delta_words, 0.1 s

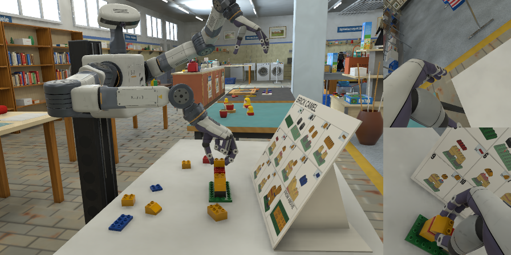R 71 293 870, 0 100 -1, 100 0 -4, 25, tips 16 26 124, 23 67 125, 6 67 125, -10 43 56, -22 42 50. L 234 -25 1258, 0 100 0, -97 0 25, 96, tips 15 12 123, 21 -106 124, 4 -106 125, -13 -107 122, -28 -104 102. Base. Camera 383, -1 22 98, 100 4 0

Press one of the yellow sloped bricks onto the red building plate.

R down 10 tipaway 0 close 15t504534486i498481494m499483492r500500500l500500500 L near 1 B500500500
